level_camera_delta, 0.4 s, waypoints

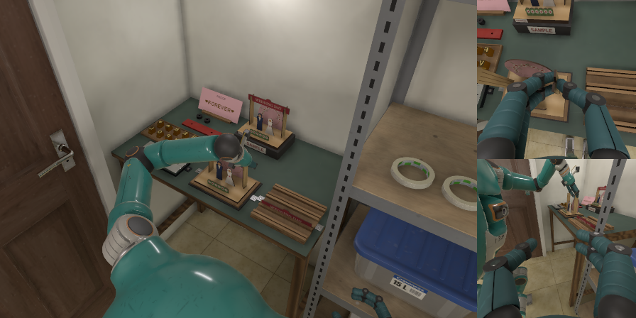R 260 839 418, -66 9 75, 75 -3 66, 60, tips 0 -39 145, 12 38 146, -12 38 146. L 22 809 898, 23 77 59, 86 12 -49, 0, tips 0 6 144, 12 -7 146, -12 -7 146. Base. Camera 951, 0 66 75, 100 0 0

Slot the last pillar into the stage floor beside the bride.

R500500500500500500501t500500500i500500500m500500500 L500511500t500473483i500525485m500525486 B500500500
